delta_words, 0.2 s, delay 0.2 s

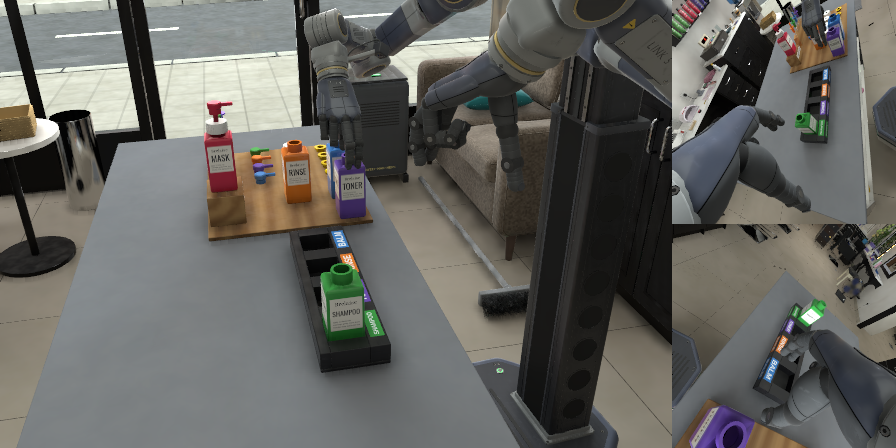R 8 449 1146, -1 100 0, 18 0 -98, 78, tips 15 0 124, 24 93 125, 6 93 126, -10 41 66, -22 40 59. L 136 276 654, 0 100 0, 70 0 -72, 96, tips 15 12 123, 23 -106 124, 6 -106 125, -10 -40 66, -21 -39 60. Base. Camera 627, -2 46 89, 100 3 0

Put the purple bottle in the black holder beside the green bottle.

R right 3 down 5 away 68 tipaway 0t500500500i500500500m500500500r500500500l500500500 L right 0 tipaway 0t500500500i499500500m500500500r500500500l501500500
